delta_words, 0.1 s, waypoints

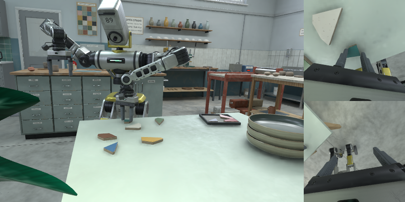R -498 101 1106, 0 100 0, -98 0 18, 110. L -121 319 1009, 0 100 0, -91 0 41, 39. Base. Camera 341, 1 21 98, 100 -3 0

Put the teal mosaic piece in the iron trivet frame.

R right 0 L right 2 up 8 tipaway 0 close 8 B500500500
